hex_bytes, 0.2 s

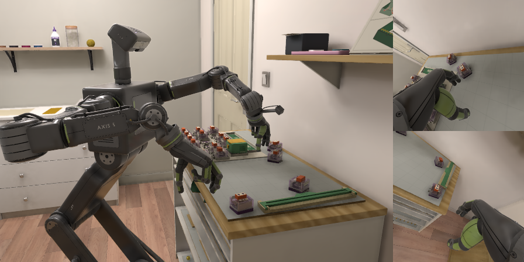R -4 338 740, 0 100 0, 100 0 6, 67, tips 14 6 125, 24 88 126, 7 88 125, -10 41 66, -21 39 59. L 263 368 1203, 0 100 0, -49 0 -87, 69, tips 15 -5 124, 24 -89 126, 7 -89 125, -10 -40 66, -22 -39 59. Base. Camera 1339, 0 24 97, 100 1 0

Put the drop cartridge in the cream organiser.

8008008008008008004DF8008008008008008008008008008008008008008008008525E78127F480680E482800800800800800800800800800800800800800800800800800800
